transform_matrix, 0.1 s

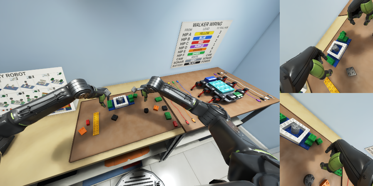R 562 -92 70, 2 0 -100, 98 17 2, 25, tips 15 19 125, 15 74 125, 6 44 72, -10 41 64, -22 40 57. L 509 153 110, 0 0 -100, -97 26 0, 24, tips 15 -20 124, 15 -74 125, 7 -43 75, -10 -40 66, -22 -39 60. Base. Camera 105 -8 547, 72 -9 -68, -12 -99 0
right matrix: -0.173 0.985 0.018 0.562 0.985 0.173 -0.003 -0.092 -0.006 0.017 -1.000 0.070; gripper: 0.025; thumb: 0.015 0.019 0.125; index: 0.015 0.074 0.125; middle: 0.006 0.044 0.072; ring: -0.010 0.041 0.064; little: -0.022 0.040 0.057
left matrix: -0.259 -0.966 -0.002 0.509 -0.966 0.259 -0.002 0.153 0.003 0.001 -1.000 0.110; gripper: 0.024; thumb: 0.015 -0.020 0.124; index: 0.015 -0.074 0.125; middle: 0.007 -0.043 0.075; ring: -0.010 -0.040 0.066; little: -0.022 -0.039 0.060
base: 0.000 0.000 0.000

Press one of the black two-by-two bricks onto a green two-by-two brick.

right matrix: -0.116 0.993 0.008 0.533 0.993 0.116 0.002 -0.151 0.001 0.008 -1.000 0.064; gripper: 0.024; index: 0.015 0.073 0.125; middle: 0.006 0.044 0.074; ring: -0.010 0.041 0.065; little: -0.022 0.040 0.058
left matrix: -0.259 -0.966 0.002 0.544 -0.966 0.259 -0.002 0.103 0.001 -0.002 -1.000 0.101; middle: 0.007 -0.043 0.074; little: -0.021 -0.039 0.060
